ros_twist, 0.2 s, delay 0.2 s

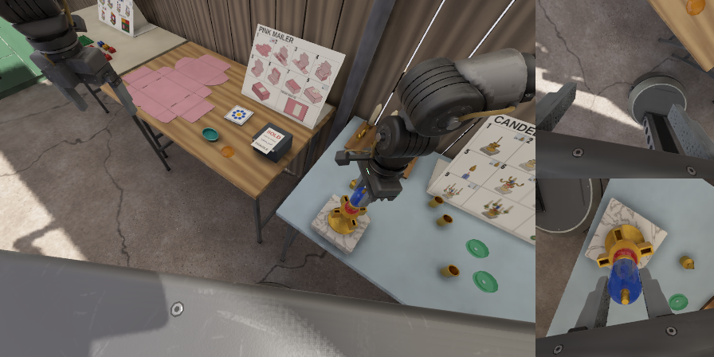R 406 -193 209, 0 -1 -100, 98 18 0, 35. L 474 421 364, 0 0 -100, 0 -100 0, 110. Base. Camera 119 9 686, 54 7 -84, 12 -99 0

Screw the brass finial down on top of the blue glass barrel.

right_twist: {linear: {x: 0.002, y: 0.002, z: 0.028}, angular: {x: 0.00, y: 0.00, z: 0.00}}
right_gripper: {position: 0.048}
left_twist: {linear: {x: 0.000, y: 0.000, z: 0.000}, angular: {x: 0.00, y: 0.00, z: 0.00}}
left_gripper: {position: 0.110}
cmd_vel: {linear: {x: 0.000, y: 0.000}, angular: {z: 0.00}}
